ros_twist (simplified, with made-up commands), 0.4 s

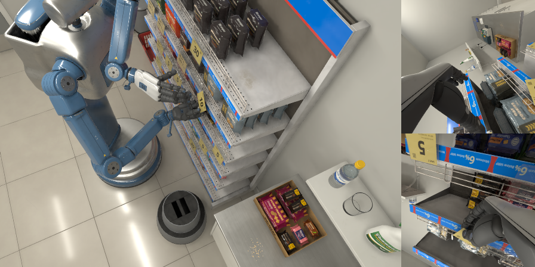R 648 12 1179, 50 -11 86, 70 64 -33, 0, tips 21 58 175, 34 74 177, 9 75 177, -14 61 79, -31 59 72. L 573 -78 1482, 73 65 -20, -67 74 -5, 136, tips 21 16 175, 30 -148 177, 6 -149 178, -18 -150 173, -40 -147 146. Camera 881 -805 2550, -12 44 -89, 94 33 4

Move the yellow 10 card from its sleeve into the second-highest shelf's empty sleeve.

right_twist: {linear: {x: -0.010, y: -0.007, z: 0.013}, angular: {x: -0.15, y: 0.19, z: 0.20}}
right_gripper: {position: 0.000}
right_thumb: {thumb_x: 0.000, thumb_y: 0.000, thumb_z: 0.000}
right_index: {index_x: 0.000, index_y: 0.000, index_z: 0.000}
right_middle: {middle_x: 0.000, middle_y: 0.000, middle_z: 0.000}
right_ring: {ring_x: 0.000, ring_y: 0.000, ring_z: 0.000}
right_little: {little_x: 0.000, little_y: 0.000, little_z: 0.000}
left_twist: {linear: {x: 0.000, y: 0.000, z: 0.000}, angular: {x: 0.00, y: 0.00, z: 0.00}}
left_gripper: {position: 0.136}
left_thumb: {thumb_x: 0.000, thumb_y: 0.000, thumb_z: 0.000}
left_index: {index_x: 0.000, index_y: 0.000, index_z: 0.000}
left_middle: {middle_x: 0.000, middle_y: 0.000, middle_z: 0.000}
left_ring: {ring_x: 0.000, ring_y: 0.000, ring_z: 0.000}
left_little: {little_x: 0.000, little_y: 0.000, little_z: 0.000}
